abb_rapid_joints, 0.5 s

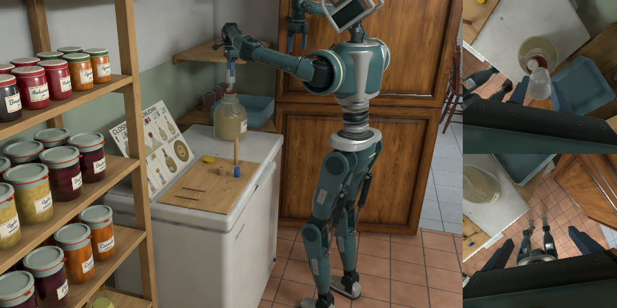R joints 124 34 -92 98 -59 102 -112, 399 -120 444, 0 0 -100, 0 -100 0, 110. L joints 103 20 -93 55 99 -99 94, 591 158 333, -1 0 -100, 84 -54 -1, 43. Torso joints 502. Base. Camera -842 1729 817, 62 -68 -40, -74 -67 0
T_ROB_R: MoveAbsJ [124.3,33.5,-91.9,98.4,-58.8,102.2,-112.2], vmax, fine, tool0;
T_ROB_R: g_MoveTo 110.0;
T_ROB_L: MoveAbsJ [103.1,19.9,-92.7,55.5,99.3,-98.8,93.5], vmax, fine, tool0;
T_ROB_L: g_MoveTo 42.8;
Set_torso [501.8];
Set_base [0.0,0.0,0.0];

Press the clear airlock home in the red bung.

T_ROB_L: MoveAbsJ [102.2,20.3,-92.7,56.3,98.8,-97.9,93.9], vmax, fine, tool0;
T_ROB_L: g_MoveTo 32.9;
